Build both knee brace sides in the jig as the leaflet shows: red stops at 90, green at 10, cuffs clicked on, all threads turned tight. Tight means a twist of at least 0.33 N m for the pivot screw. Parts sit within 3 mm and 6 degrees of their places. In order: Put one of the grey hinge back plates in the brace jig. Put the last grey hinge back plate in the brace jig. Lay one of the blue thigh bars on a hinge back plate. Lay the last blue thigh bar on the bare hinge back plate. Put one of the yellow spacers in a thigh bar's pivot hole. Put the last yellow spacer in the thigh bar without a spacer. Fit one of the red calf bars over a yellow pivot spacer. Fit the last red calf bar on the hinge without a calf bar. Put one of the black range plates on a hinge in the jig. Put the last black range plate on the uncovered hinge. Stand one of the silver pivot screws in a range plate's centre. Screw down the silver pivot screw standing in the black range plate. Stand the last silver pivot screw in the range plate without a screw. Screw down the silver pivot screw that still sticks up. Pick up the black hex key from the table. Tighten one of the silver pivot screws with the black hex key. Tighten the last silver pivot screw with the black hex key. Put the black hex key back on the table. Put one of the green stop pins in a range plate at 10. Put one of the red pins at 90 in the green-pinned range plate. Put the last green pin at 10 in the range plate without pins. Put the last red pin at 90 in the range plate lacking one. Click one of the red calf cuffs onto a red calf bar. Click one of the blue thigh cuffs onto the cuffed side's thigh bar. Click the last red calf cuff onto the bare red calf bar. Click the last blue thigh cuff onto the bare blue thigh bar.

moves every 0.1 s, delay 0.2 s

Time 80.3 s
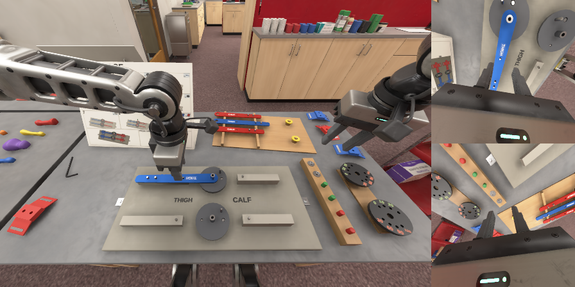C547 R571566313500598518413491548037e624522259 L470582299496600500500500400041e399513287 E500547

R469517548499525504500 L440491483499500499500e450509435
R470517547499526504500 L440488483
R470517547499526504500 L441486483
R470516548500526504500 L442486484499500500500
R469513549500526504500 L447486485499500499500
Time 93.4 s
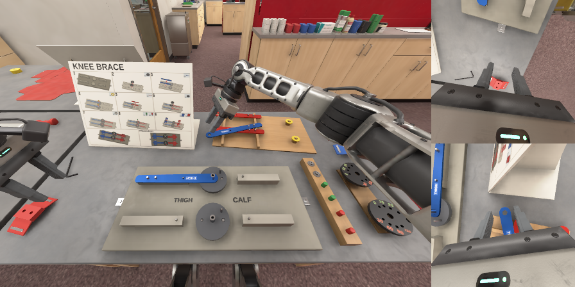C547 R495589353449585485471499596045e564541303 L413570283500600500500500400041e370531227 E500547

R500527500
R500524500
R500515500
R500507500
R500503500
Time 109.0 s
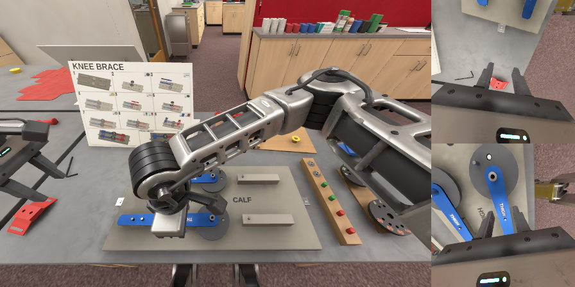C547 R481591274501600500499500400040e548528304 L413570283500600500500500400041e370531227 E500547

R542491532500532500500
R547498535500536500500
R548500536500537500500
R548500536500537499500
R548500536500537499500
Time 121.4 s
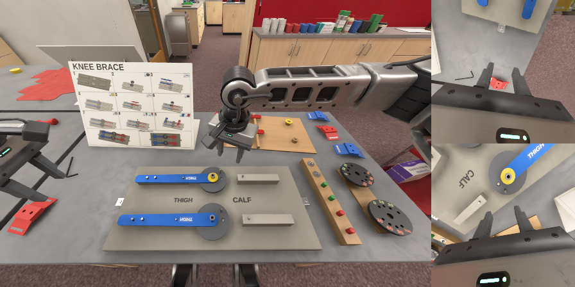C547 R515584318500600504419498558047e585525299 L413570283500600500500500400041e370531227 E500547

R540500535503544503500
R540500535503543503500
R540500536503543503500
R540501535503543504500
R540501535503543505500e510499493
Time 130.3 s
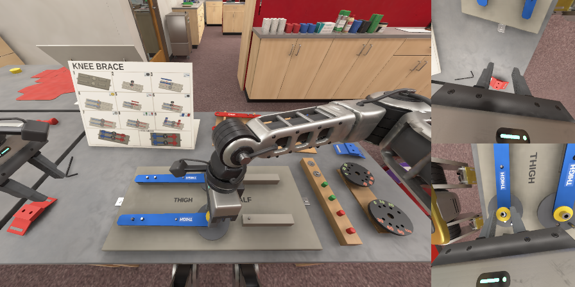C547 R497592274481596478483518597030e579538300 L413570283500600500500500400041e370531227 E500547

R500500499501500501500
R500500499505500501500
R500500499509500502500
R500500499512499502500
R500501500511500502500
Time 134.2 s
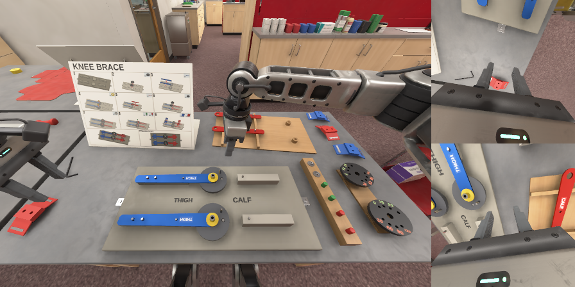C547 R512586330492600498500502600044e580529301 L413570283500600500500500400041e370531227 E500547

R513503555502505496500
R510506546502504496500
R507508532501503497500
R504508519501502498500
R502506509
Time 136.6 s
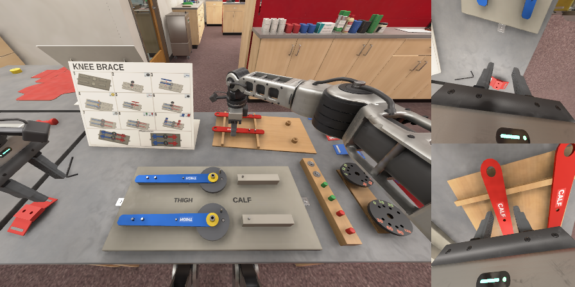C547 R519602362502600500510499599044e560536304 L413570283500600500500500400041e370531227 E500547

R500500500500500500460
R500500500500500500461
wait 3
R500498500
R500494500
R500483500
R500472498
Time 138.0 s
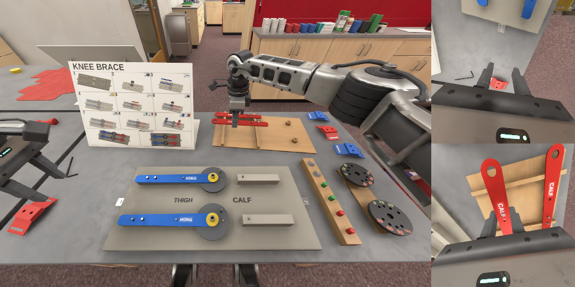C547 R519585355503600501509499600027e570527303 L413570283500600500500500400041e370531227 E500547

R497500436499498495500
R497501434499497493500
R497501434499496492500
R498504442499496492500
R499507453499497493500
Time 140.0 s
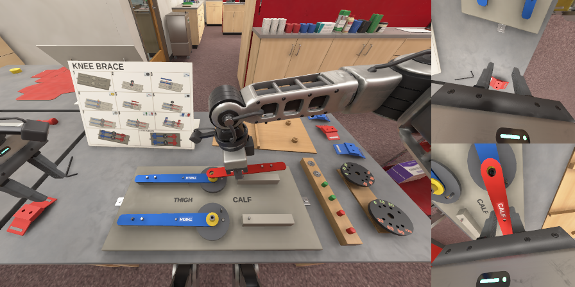C547 R517588303522598501500499600027e576524302 L413570283500600500500500400041e370531227 E500547

R500503500
R500504500
R502503500
R504501500
hold
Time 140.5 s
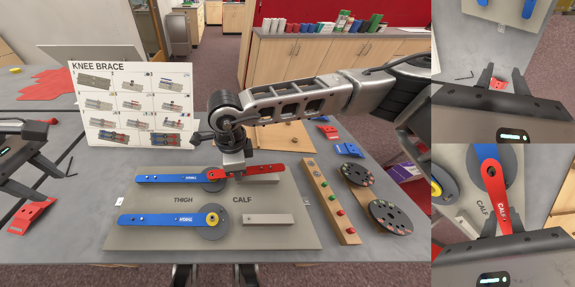C547 R517590303522598501500499600027e576525302 L413570283500600500500500400041e370531227 E500547

hold
R501504500500500505500
R501508500500500511500
R501509500500500513500
R500509500500499512500
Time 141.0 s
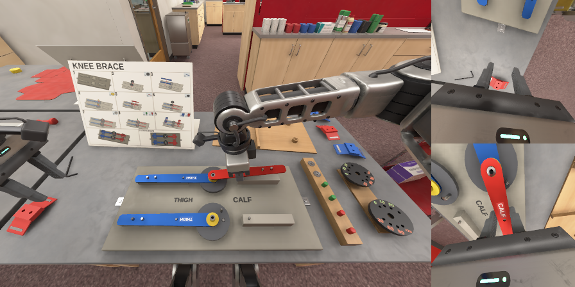C547 R518591303514599501500499600027e582527300 L413570283500600500500500400041e370531227 E500547

R499506500500500508500
R499504500
R499505500500500500500
R499507500
R500505500
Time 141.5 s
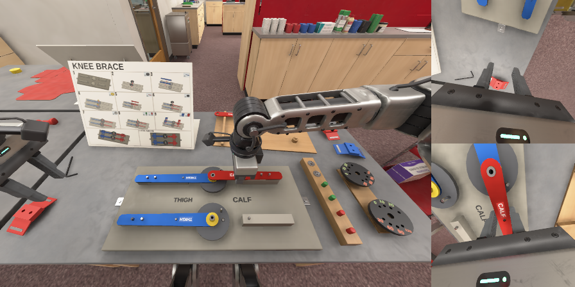C547 R517595303502600501500499600027e588531297 L413570283500600500500500400041e370531227 E500547

hold
hold
R500501500500500500512
hold
hold
hold
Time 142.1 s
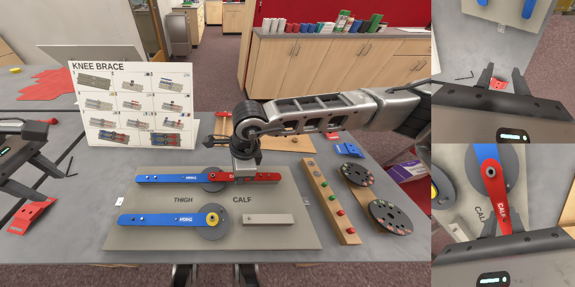C547 R517596303502600501499499600039e588531297 L413570283500600500500500400041e370531227 E500547

R500498500
R500496500
R500487500
R500476500
R501476514503507500500
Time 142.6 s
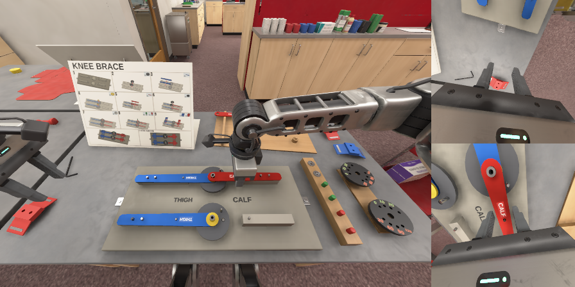C547 R517594303502600501499499600039e588530297 L413570283500600500500500400041e370531227 E500547

R504487541508521501500
R507497560512530502513e500494500
R507500565513533503500
R507499565513533504500
R507500565514533506500
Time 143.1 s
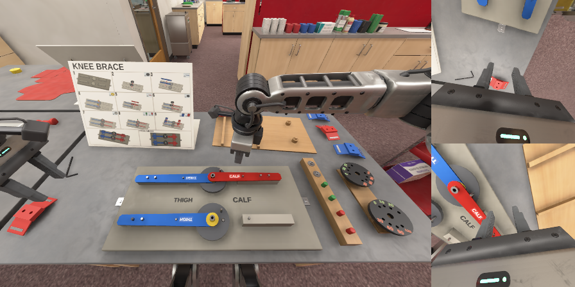C547 R520588325502599515538485591039e587526298 L413570283500600500500500400041e370531227 E500547

R507499565514533508500
R507499565514532509500
R507499565515531510500
R506499565515531512500
R506499565515530513500
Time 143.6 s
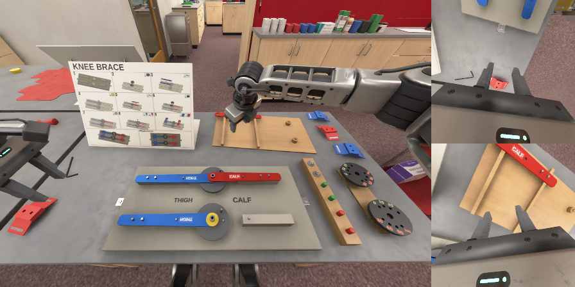C547 R524587360505593537585477548052e581530300 L413570283500600500500500400041e370531227 E500547

R507500564515529514500
R506502557514525514500
R505508545511520512500
R503511531508513509500
R501512517505507505500
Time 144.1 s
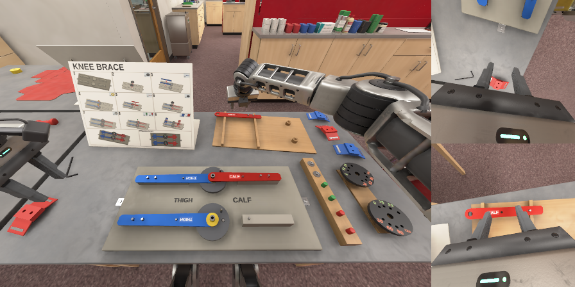C547 R527588391506583555600495497052e567536303 L413570283500600500500500400041e370531227 E500547

R500509508503503502500
hold
hold
hold
hold
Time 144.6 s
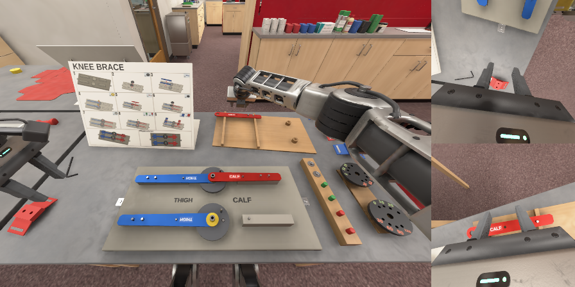C547 R528591396506581559599500490052e563538304 L413570283500600500500500400041e370531227 E500547

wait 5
R500504500
R500509500
R500515500
R500519500
R500517500
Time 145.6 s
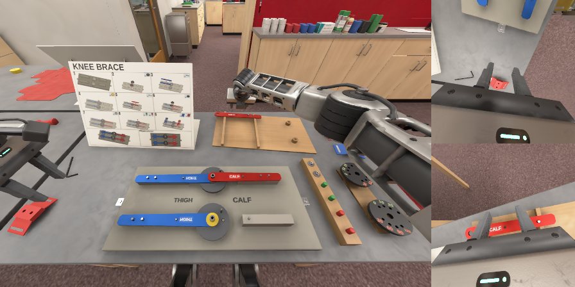C547 R527595396506581559599500490052e562540303 L413570283500600500500500400041e370531227 E500547

R500511500
R500506497
R499502493
R499500487
R498499481
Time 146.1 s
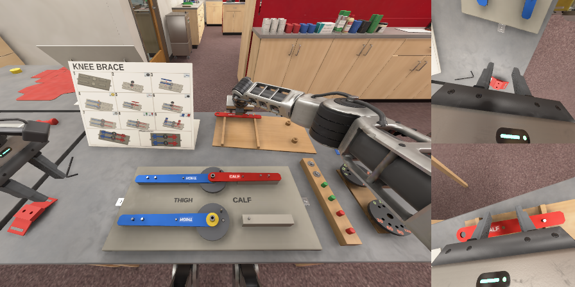C547 R527601395506581559599500490052e562543303 L413570283500600500500500400041e370531227 E500547

R498500475
R497500472e521494498
R497500471499500500500e520493497
R497500471e518498496
R498501471e517500495
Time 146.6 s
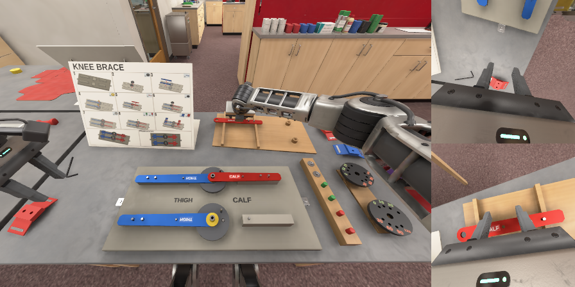C547 R526600381506581559599500490052e574541301 L413570283500600500500500400041e370531227 E500547

R497501472
R497501475
R498501478
R499500485
R499500491
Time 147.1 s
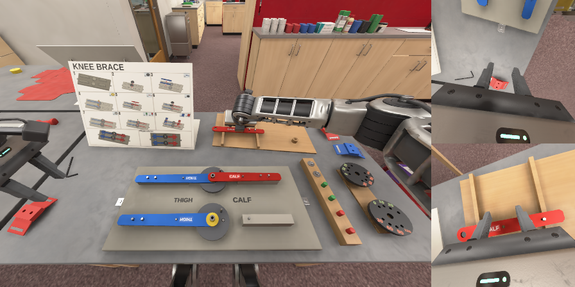C547 R524600367506581559599500490052e582541299 L413570283500600500500500400041e370531227 E500547

R499500496
hold
hold
R500498500
R500493500
R500481500
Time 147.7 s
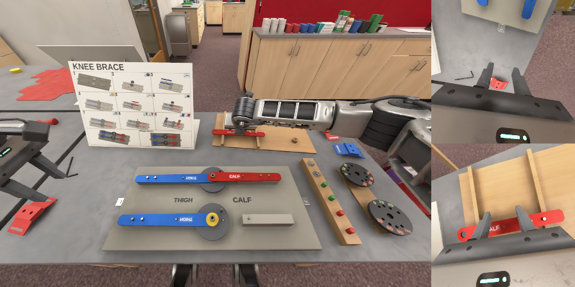C547 R524600364506581558599500490052e583541298 L413570283500600500500500400041e370531227 E500547

R499472500499498499500
R497474499494489493500
R495482497488478487491
R493491495484469484500
R492498494482464483500
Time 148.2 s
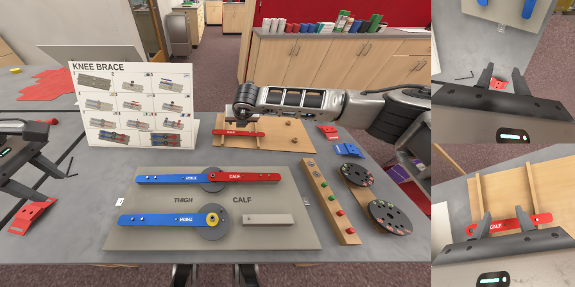C547 R523590364505584554600492502052e582533300 L413570283500600500500500400041e370531227 E500547

R492502494481460484500
R491502494481458486500
R491501494482457490500
R492500494482457493500
R493501494484461495500
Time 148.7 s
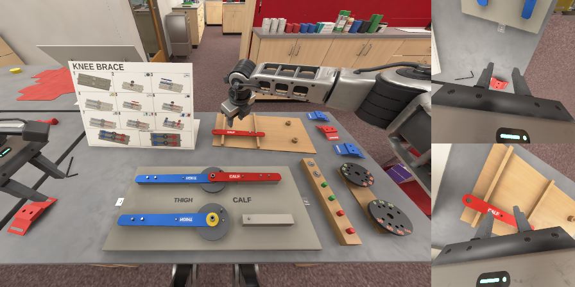C547 R519589361503597525568480571043e573529303 L413570283500600500500500400041e370531227 E500547

R493501494487466498500
R496500496491476499500
R498500498494485500500
R498501499497493500500
hold
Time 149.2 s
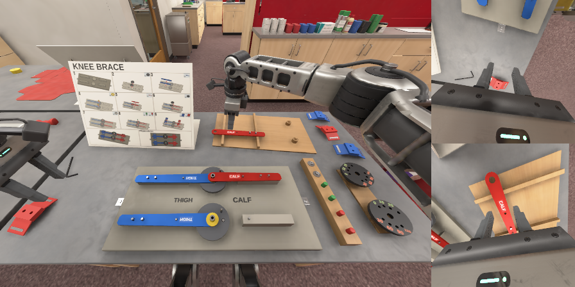C547 R516589358500600502514498599043e564530304 L413570283500600500500500400041e370531227 E500547

hold
hold
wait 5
R501505500500499500500
R501511500
R501521500500498501500
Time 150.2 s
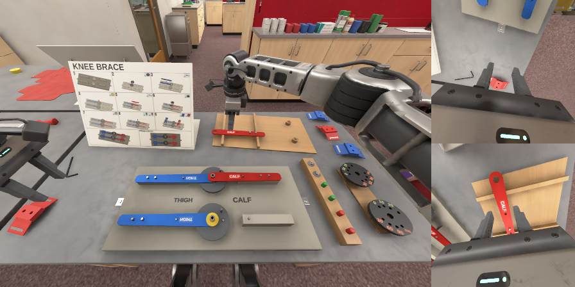C547 R515590358500600500510500599043e563530304 L413570283500600500500500400041e370531227 E500547

R501526500
R501523500
R500515500
R500508500
hold
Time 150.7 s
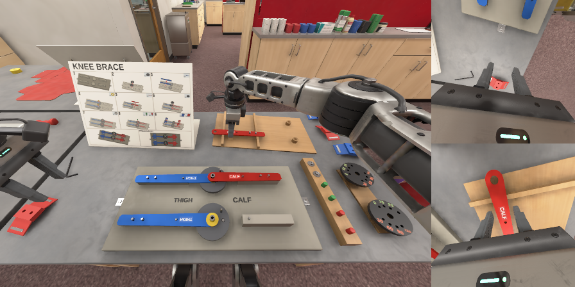C547 R516601358499600500508500600043e563536304 L413570283500600500500500400041e370531227 E500547

hold
R500500500500500500460
R500500500500500500460
R500500500500500500460
R500500500500500500490
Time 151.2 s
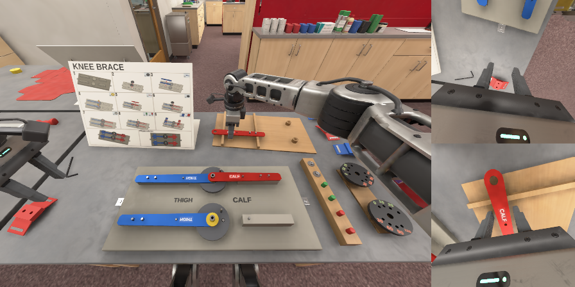C547 R516601358499600500508500600028e563536304 L413570283500600500500500400041e370531227 E500547

R500500500500500500490
R500499500500500500490
hold
hold
R500500500
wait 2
R500498500
R500494500
R500483500
R500473498
R499466489
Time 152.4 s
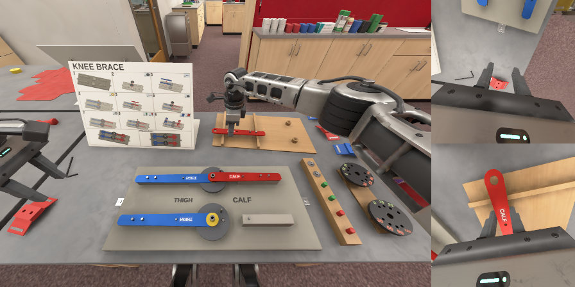C547 R516598358499600500508500600028e563535304 L413570283500600500500500400041e370531227 E500547

R499465477
R499477460500500499500
R499491447500499498500
R498498439499499498500
R498500437499499498500
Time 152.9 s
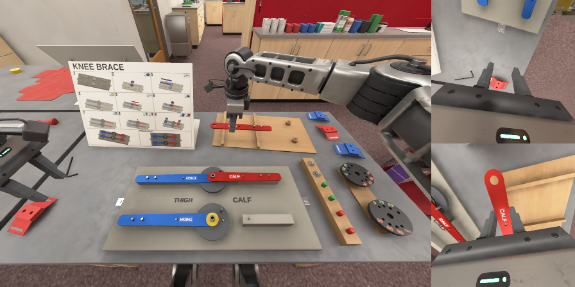C547 R515584342501600501508499600028e575527302 L413570283500600500500500400041e370531227 E500547

R499501436499499496500
R499501436499498495500e505495498
R498501436499498495500e499493500
R498501437498498495500
R499501436498498493500
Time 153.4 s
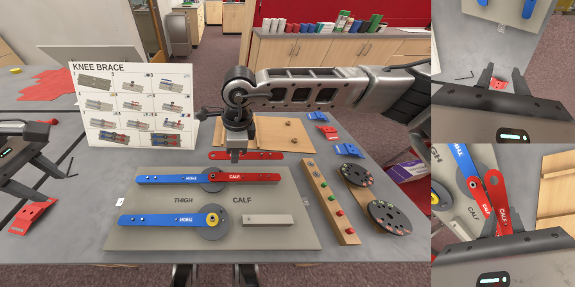C547 R514585308507600502505498600028e582525300 L413571283500600500500500400041e370531227 E500547

R499501438499497493500
R499504447499497493500
R500507458499498494500
R500508473499499496500
R500507485
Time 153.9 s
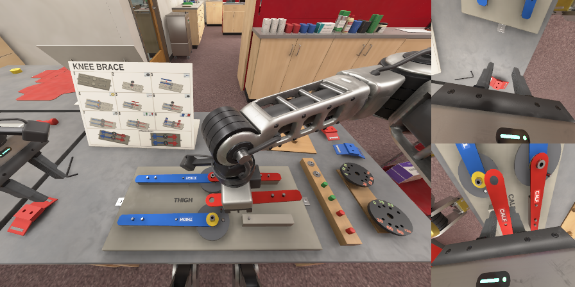C547 R514586278519598501500499600028e571525303 L413570283500600500500500400041e370531227 E500547

R499504494
hold
hold
hold
hold
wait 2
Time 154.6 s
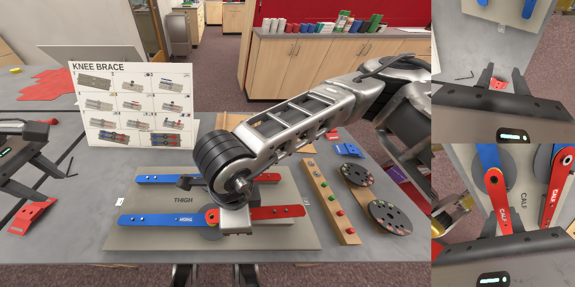C547 R514588274520598500500500600028e568526304 L413570283500600500500500400041e370531227 E500547

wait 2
R500503500500499500500
R499505500
R499506499
R500505499
R502503500
R504501500
hold
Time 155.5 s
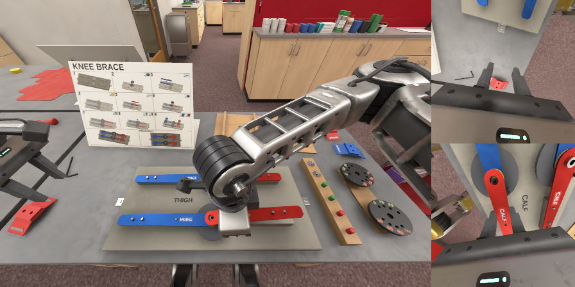C547 R514590274520598501499500600028e568527304 L413570283500600500500500400041e370531227 E500547

R502501500499500501500
R501503500499500505500
R501506500500500510500
R501508500500500513500
R500508500500500513500
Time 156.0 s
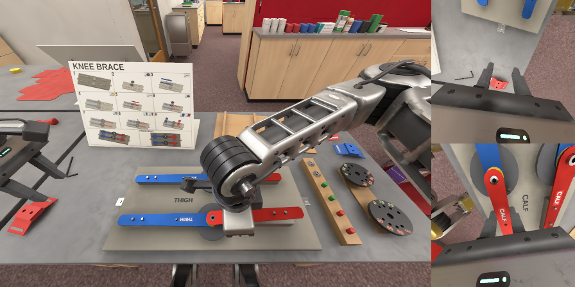C547 R515591274514599500499500600028e574529302 L413570283500600500500500400041e370531227 E500547

R500506500500500507500
R499504500500500502500
R499505500
R500507500
R500505500
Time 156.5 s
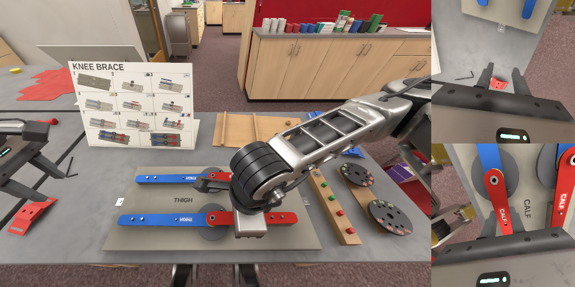C547 R514595274500600500499500600028e582533300 L413570283500600500500500400041e370531227 E500547

hold
hold
R500501500500500500511
hold
hold
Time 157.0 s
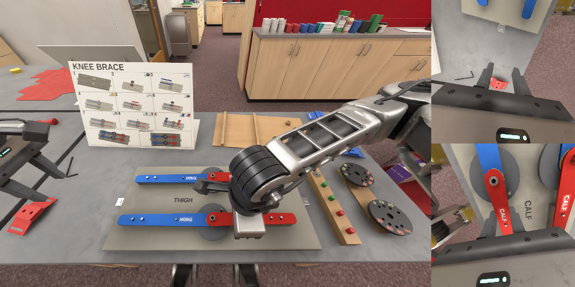C547 R514596274500600500499500600032e582534300 L413570283500600500500500400041e370531227 E500547

hold
R500499500
R500496500
R500487501
R500475500
R508471505500504500500e513479495 Le500500500
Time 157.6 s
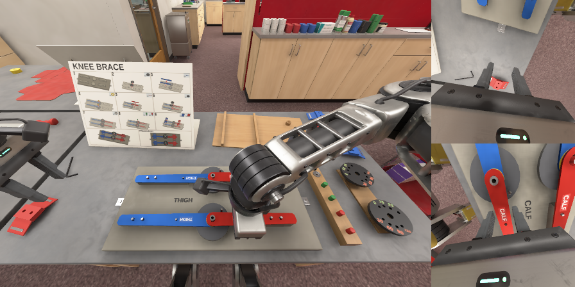C547 R514594274500600500499500600039e582532300 L413570283500600500500500400041e370531227 E500547

R524476516500513500500e535481485
R539485525500521500540 Le500500500
R549493530500526500540
R554498530499528500540
R557499529500529499526
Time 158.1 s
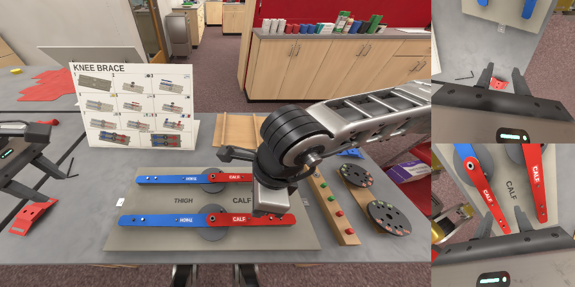C547 R530583283499600500527500596077e602525289 L413570283500600499500499400041e370531227 E500547

R559501527500529499500
R559501526500529499500
R560500523500530499500
R561500520500530499500
R562500518500530499500
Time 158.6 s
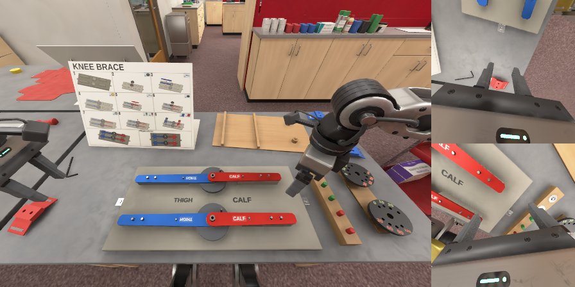C547 R561583298499600500574501567103e624527261 L413570283500600500500500400041e370531227 E500547

R562500516500529499500
R563500513501529499500
R563500511501529499500
R558503508500526499500
R548506506500522499500
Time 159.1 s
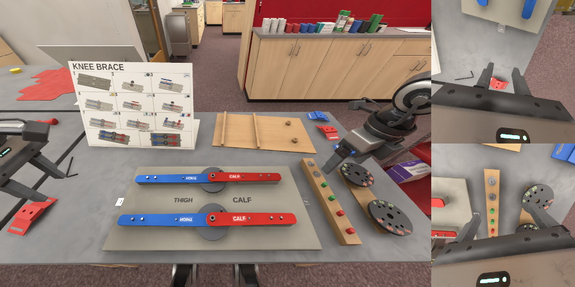C547 R596583306500600500598500518103e629528242 L413570283500600500500500400041e370531227 E500547

R534507504500516499500
R520507502500509500500
R509506501500504500500
hold
hold
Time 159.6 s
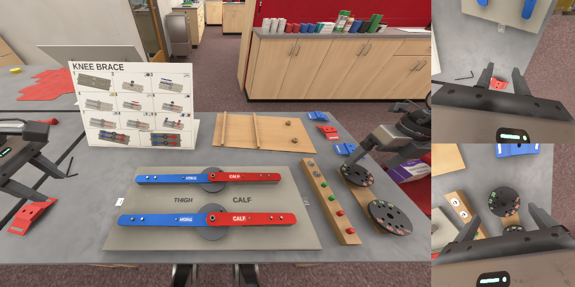C547 R612586307499600499600500492103e630528238 L413570283500600500500500400041e370531227 E500547

R500500500
hold
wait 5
R500505500
R500512500501500500500
R500521500
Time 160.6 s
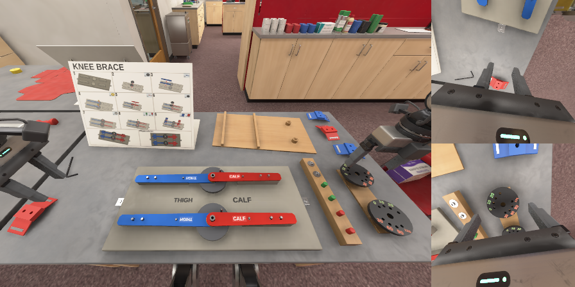C547 R612587307500600500600500492103e630528238 L413570283500600500500500400041e370531227 E500547

R500526500
R499523500
R500515500
R500507500
hold
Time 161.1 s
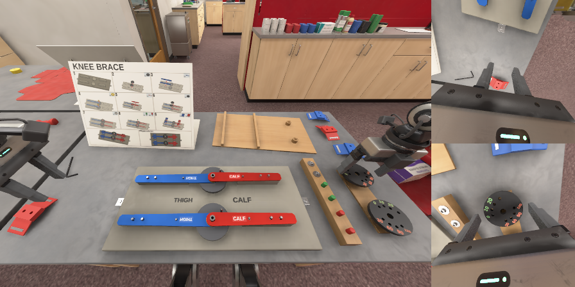C547 R612598307500600500600500492103e630529239 L413570283500600500500500400041e370531227 E500547

hold
R500500500500500500460
R500500500500500500460
R500500500500500500460
R500500500500500500490
